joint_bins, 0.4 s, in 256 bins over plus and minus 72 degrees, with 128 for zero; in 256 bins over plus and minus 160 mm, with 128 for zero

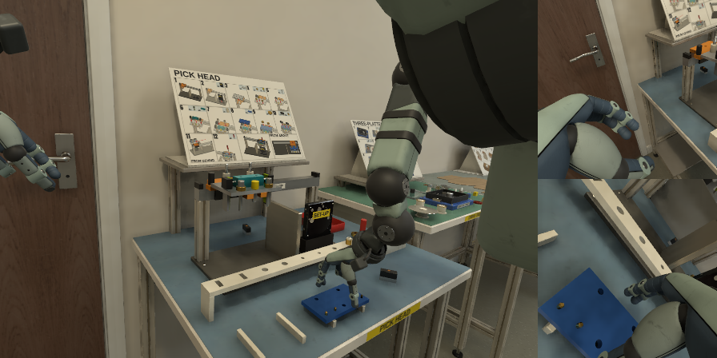R joints 101 2 30 117 41 48 17, 417 -101 44, -1 -1 -100, 100 1 -1, 80, tips 13 -7 104, 20 85 106, 5 85 105, -8 33 55. L joints 164 48 -26 103 -20 -29 -24, 477 375 312, -1 -57 -82, -100 0 1, 30, tips 12 -18 104, 20 -61 105, 6 -61 105, -9 -34 55. Torso joints 780. Base. Camera 39 370 401, 79 -58 -21, -58 -81 5

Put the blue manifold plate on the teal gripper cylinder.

123 127 125 123 123 130 124 252 128 128 128 128 128 128 128 128 128 128 128 128 128 128 128 128 128 128 128 97 128 128 128 128 128 128 128 128 128 128 128 128 128 128 128 128
